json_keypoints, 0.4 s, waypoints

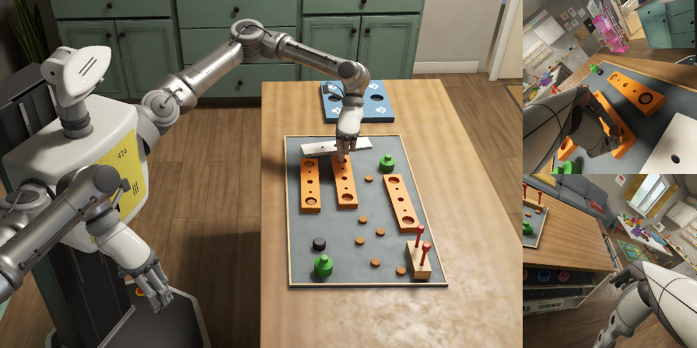R 378 -218 196, 0 0 -100, 98 -21 0, 104, tips 9 -10 133, 25 112 135, 7 113 135, -11 113 131. L 523 534 51, 2 -4 -100, -26 96 -4, 9, tips 16 -32 134, 17 -67 136, 7 -48 68, -11 -46 60. Base. Camera 920 -731 1052, -36 68 -63, 89 45 -2
{"right": {"points": [378.6, -217.6, 316.0, 317.7, -204.8, 196.2, 438.7, -230.7, 195.8], "thumb": [8.8, -10.0, 133.1], "index": [24.9, 112.3, 134.9], "middle": [6.5, 112.7, 135.3], "ring": [-11.4, 113.1, 131.3]}, "left": {"points": [520.6, 538.4, 171.1, 519.0, 548.0, 50.6, 526.6, 520.0, 51.8], "thumb": [15.6, -32.5, 134.0], "index": [17.0, -66.9, 135.7], "middle": [6.8, -48.4, 67.9], "ring": [-11.1, -46.3, 59.9]}, "base": [0.0, 0.0, 0.000]}

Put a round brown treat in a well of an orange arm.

{"right": {"points": [378.7, -218.0, 315.9, 317.8, -205.2, 196.1, 438.8, -231.0, 195.7], "thumb": [8.8, -9.9, 133.1], "index": [24.9, 112.2, 134.9], "ring": [-11.4, 113.0, 131.4]}, "left": {"points": [520.8, 538.8, 169.1, 520.1, 544.5, 48.8, 525.4, 525.2, 49.5], "thumb": [15.6, -37.5, 133.0], "index": [17.0, -61.7, 134.6], "middle": [6.9, -48.0, 71.3], "ring": [-11.1, -45.0, 63.8]}, "base": [0.0, 0.0, 0.001]}
